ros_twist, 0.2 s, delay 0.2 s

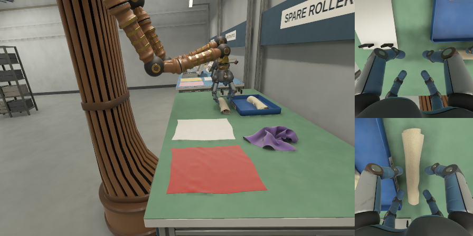R 627 15 884, 1 0 -100, -68 74 0, 86, tips 0 -53 178, 53 0 179, 0 53 179, -53 0 179. L 648 247 938, 0 -1 -100, 70 -72 0, 70, tips 0 45 179, 44 0 179, 0 -45 179, -44 0 179. Base. Camera 433 -1133 1186, -9 93 -34, 100 7 -7

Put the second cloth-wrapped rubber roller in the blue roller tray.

right_twist: {linear: {x: 0.005, y: 0.000, z: -0.024}, angular: {x: 0.04, y: 0.05, z: 0.00}}
right_gripper: {position: 0.086}
right_thumb: {thumb_x: 0.000, thumb_y: 0.000, thumb_z: 0.000}
right_index: {index_x: 0.000, index_y: 0.000, index_z: 0.000}
right_middle: {middle_x: 0.000, middle_y: 0.000, middle_z: 0.000}
right_ring: {ring_x: 0.000, ring_y: 0.000, ring_z: 0.000}
left_twist: {linear: {x: 0.000, y: 0.000, z: 0.000}, angular: {x: 0.00, y: 0.00, z: 0.00}}
left_gripper: {position: 0.070}
left_thumb: {thumb_x: 0.000, thumb_y: 0.000, thumb_z: 0.000}
left_index: {index_x: 0.000, index_y: 0.000, index_z: 0.000}
left_middle: {middle_x: 0.000, middle_y: 0.000, middle_z: 0.000}
left_ring: {ring_x: 0.000, ring_y: 0.000, ring_z: 0.000}
cmd_vel: {linear: {x: 0.000, y: 0.000}, angular: {z: 0.00}}
